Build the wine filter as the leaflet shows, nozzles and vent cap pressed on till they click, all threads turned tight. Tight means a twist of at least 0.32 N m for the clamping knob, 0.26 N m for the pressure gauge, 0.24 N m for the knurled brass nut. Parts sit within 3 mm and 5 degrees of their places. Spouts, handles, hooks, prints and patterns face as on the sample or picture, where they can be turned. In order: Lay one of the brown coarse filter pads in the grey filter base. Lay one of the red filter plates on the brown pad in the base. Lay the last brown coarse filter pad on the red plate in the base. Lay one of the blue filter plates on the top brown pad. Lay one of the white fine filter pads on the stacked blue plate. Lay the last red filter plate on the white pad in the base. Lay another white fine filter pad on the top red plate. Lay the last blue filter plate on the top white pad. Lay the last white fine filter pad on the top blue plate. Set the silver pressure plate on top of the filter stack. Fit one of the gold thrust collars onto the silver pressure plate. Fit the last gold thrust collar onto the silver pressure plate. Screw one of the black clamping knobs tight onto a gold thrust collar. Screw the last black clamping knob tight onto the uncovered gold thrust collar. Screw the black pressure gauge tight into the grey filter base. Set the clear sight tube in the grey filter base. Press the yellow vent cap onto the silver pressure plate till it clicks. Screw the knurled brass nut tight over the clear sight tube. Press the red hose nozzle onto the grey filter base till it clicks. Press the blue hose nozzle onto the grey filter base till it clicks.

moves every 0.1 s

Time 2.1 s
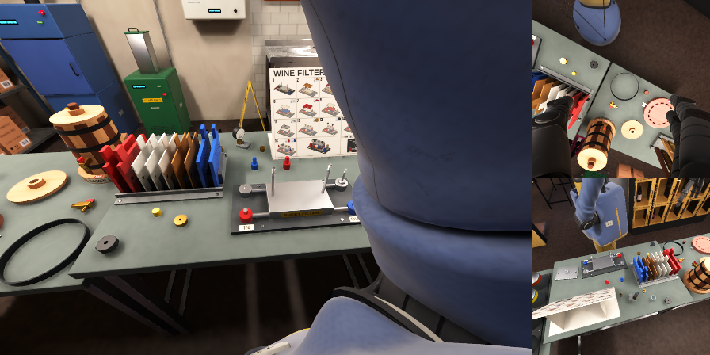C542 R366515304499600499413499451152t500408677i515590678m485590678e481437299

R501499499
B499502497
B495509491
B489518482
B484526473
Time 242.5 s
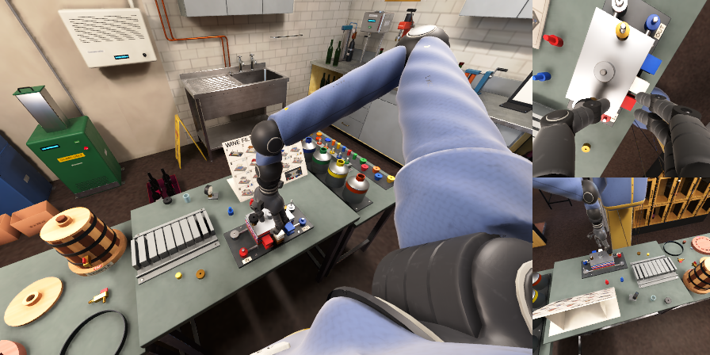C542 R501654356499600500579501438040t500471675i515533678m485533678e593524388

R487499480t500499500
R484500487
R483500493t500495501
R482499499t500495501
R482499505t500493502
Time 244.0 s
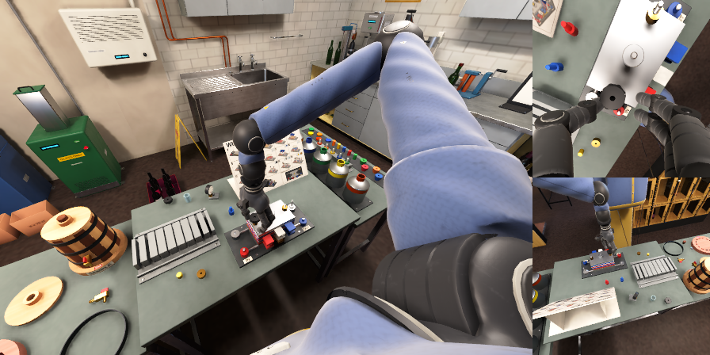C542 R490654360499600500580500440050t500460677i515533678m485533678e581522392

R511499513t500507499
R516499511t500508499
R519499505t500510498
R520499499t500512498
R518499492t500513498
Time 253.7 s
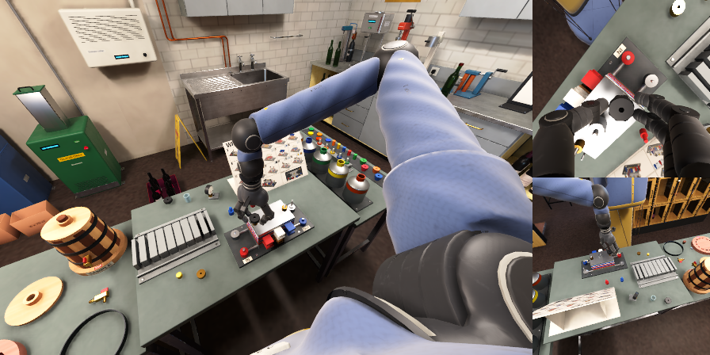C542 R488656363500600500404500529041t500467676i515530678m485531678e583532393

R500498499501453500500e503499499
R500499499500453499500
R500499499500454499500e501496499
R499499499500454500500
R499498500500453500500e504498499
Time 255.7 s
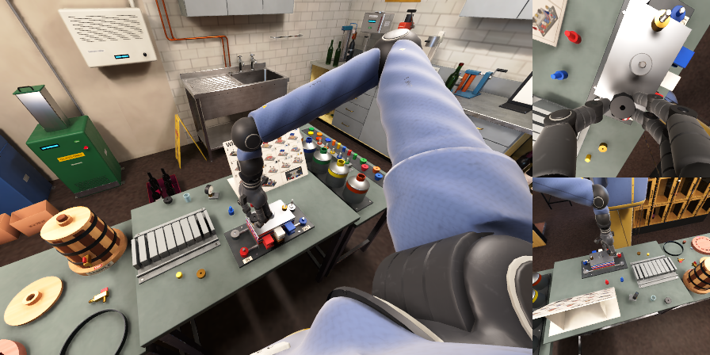C542 R488655364500600500574500433032t500472677i515527678m485525678e582526393

R500499499501524500500t500523491i500482494m500485494
R500498499500524500500m500484494e503501499
R500498498500524500500t500524490i500482494m500483494
R500498498500525500500t500527488i500480493m500481493
R501498498500525500500t500529488i500479493m500480493
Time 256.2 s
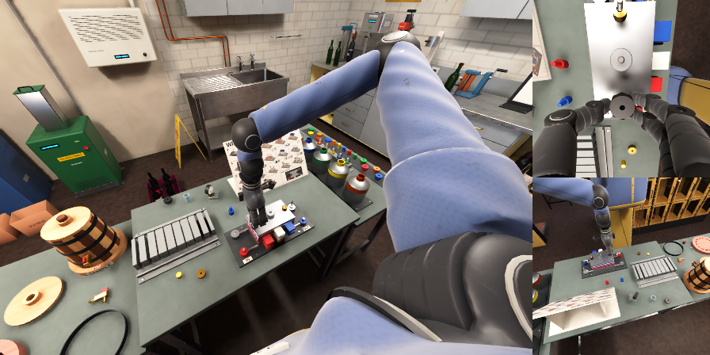C542 R488656364500600500537500407028t500474676i515524677m485524677e582528393

R501498498500523500500
R500498498500518500500e503500499
R500498497500512500500t500528488
R500498497500509500500
R500498497500509500500
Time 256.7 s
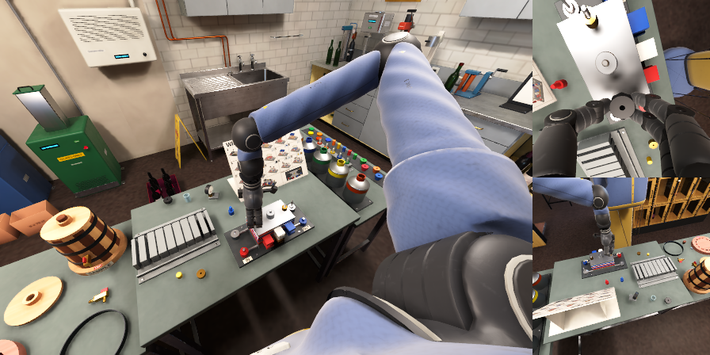C542 R488656364500600500508500400028t500474676i515524677m485524677e582528393

R500498497500509500500t500527488i500481493m500481493
R500498497500509500500
R500498497500509500500
R500498497500509500500
R500498497500509500500
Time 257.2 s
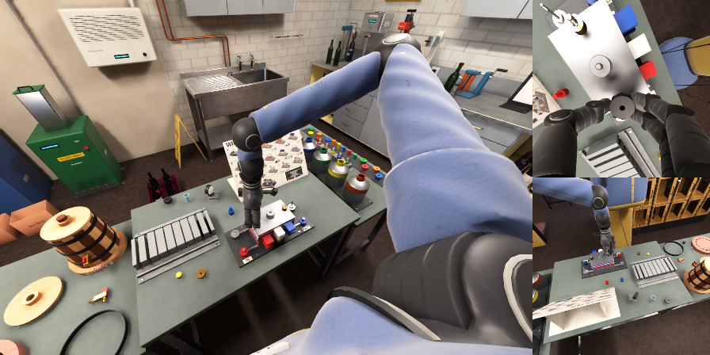C542 R488656364500600500493500400028t500474676i515524677m485524677e583528393

R500499498500498500500
hold
hold
hold
hold
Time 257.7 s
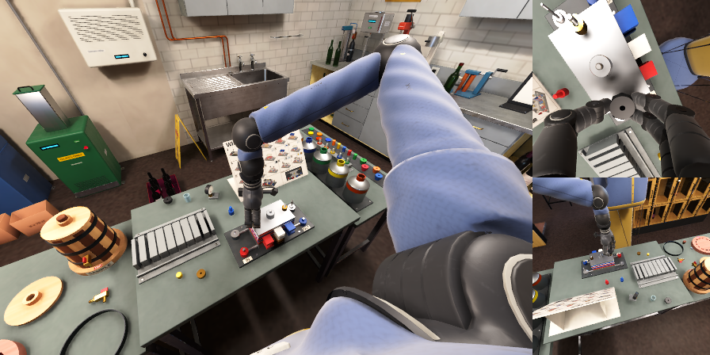C542 R488656364500600500495500400028t500474676i515524677m485524677e583529393

R500498498500505500500
R500498497500509500500
R500498497500507500500
hold
hold
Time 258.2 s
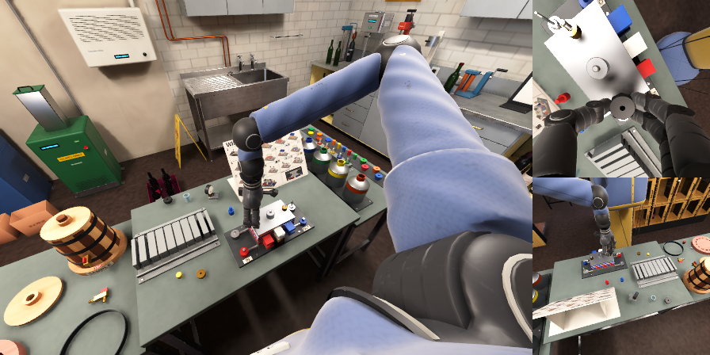C542 R488656364500600500487500401028t500474676i515524677m485524677e583529393

R500498498500500500500
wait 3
Rt500524490i500483494m500482494
R500498497t500510497i500493498m500492498
R500498497500500500500t500499500i500501500m500501500
R500498497500498500500t500498500i500502500m500502500
R500498497500497500500t500498500i500503500m500503500
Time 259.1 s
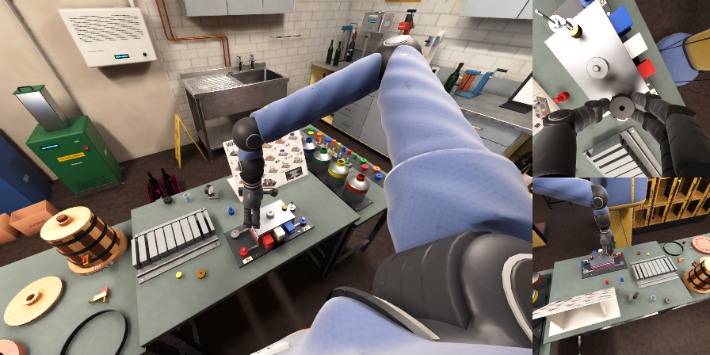C542 R489656364500600500489500401032t500471676i515526678m485526678e584529393

R499497498500497500500t500498500i500504500m500504500
R499496498500497500500t500494500i500507500m500507500
R499493498t500493500i500507500
R498485499t500495500
R495478500t500497500i500504500m500504500
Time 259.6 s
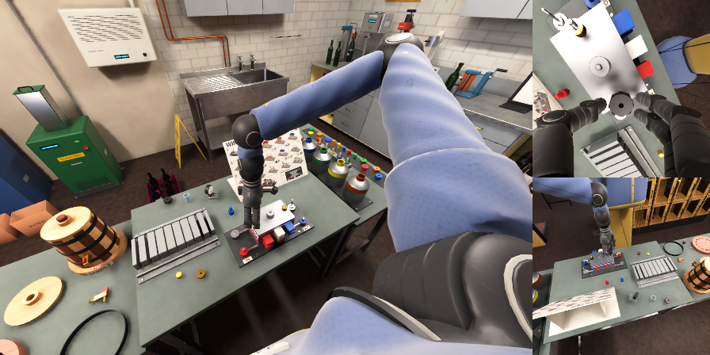C542 R488652364500600500493500400047t500464677i515533678m485533678e584527392

R482479503t500499500
R468486507e472488504
R456494513
R451500517
R452505519
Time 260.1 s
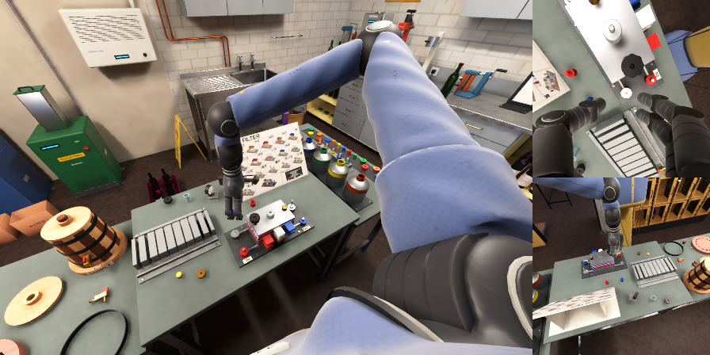C542 R470647370500600499493499400050t500463677i515536678m485536678e567523395

R454508519501500500500e457504505
R454509520
R453510520
R453512521501499501500
R453512521e459509500
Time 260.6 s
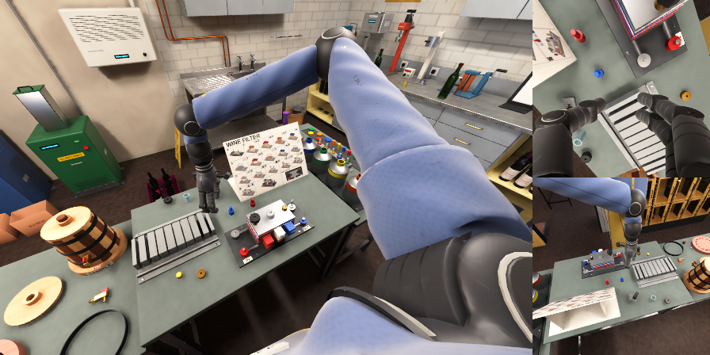C542 R444653382501600499494499400051t500463677i515536678m485536678e542526397

R454512521501499501500
R454512521
R454513522501499501500
R454513522
R454512521501499501500e456513492
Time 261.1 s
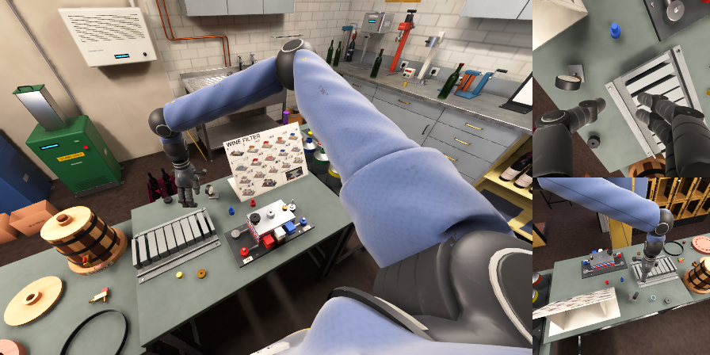C542 R419660395501600499495499400051t500463677i515536678m485536678e518532395

R455513521e455513490
R454513522
R454512522502499501500
R454513521
R455513522501499500500
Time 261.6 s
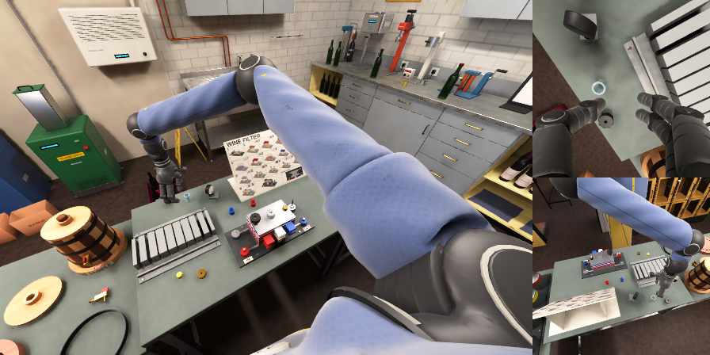C542 R393668408500600499497499400051t500463677i515536678m485536678e492540387

R456513521501499500500
R460513519502499501500
R472515513
R486515507
R496510503
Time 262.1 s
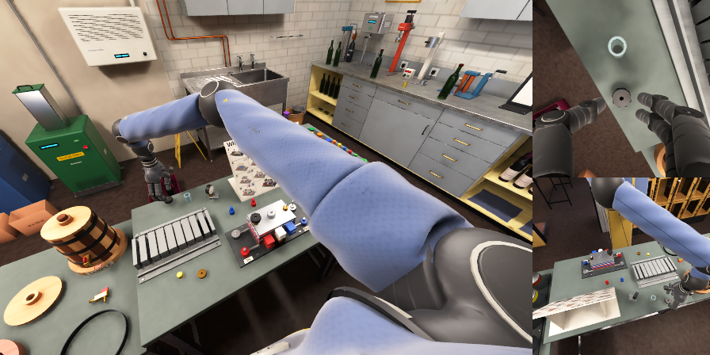C542 R376676417501600499498499400051t500463677i515536678m485536678e471551376

R500502501
hold
hold
hold
hold
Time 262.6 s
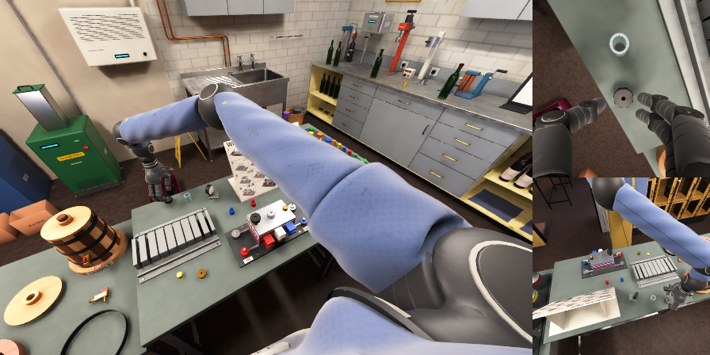C542 R375677417500600500498500400051t500463677i515536678m485536678e470552376

R500506498
R499513497
R499517497e489514494
R500516497
R500512497500500500500
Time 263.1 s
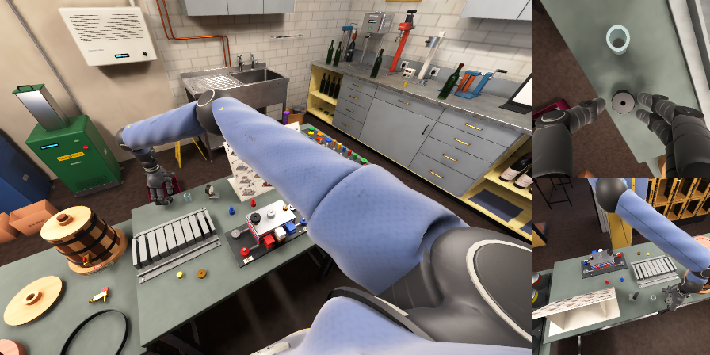C542 R375684417500600500498500400051t500463677i515536678m485536678e469556375

R500507498
R500504499
R500502499
hold
hold
Rt500508500i500492500m500492500
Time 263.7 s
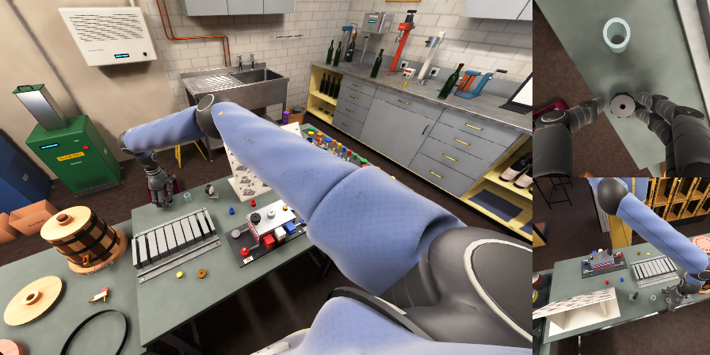C542 R375687417500600500498500400051t500463677i515536678m485536678e468558374

Rt500512500i500489500m500489500
Rt500512500i500489500m500489500
Rt500503499i500498500m500498500
Rt500511496i500491498m500493498
Rt500523490i500482493m500484494
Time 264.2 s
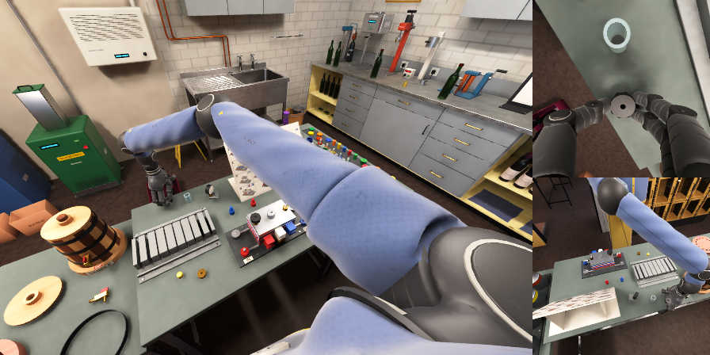C542 R375687417500600500498500400032t500473676i515528678m485526678e468558374

Rt500529487i500475491m500478492
Rt500523490i500479492m500483494
R500495498t500520493i500481494m500486496
R500487498
R502481498500499500500
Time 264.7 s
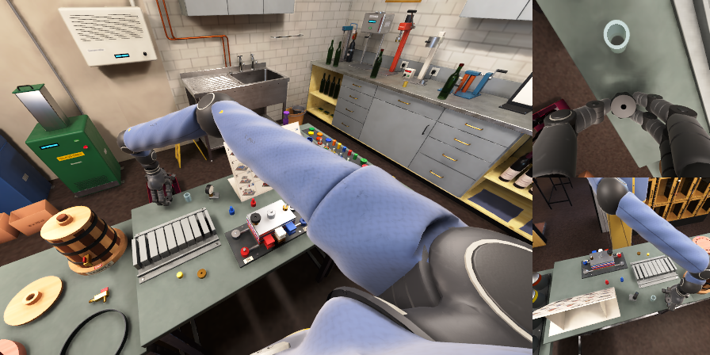C542 R375685416500600500498500400028t500475675i515527678m485524677e469556375

R505479497500498500500
R514479494500496500500
R527480489500492500500
R537480486500488500500t500521492i500480493m500485495
R544480485499486499500
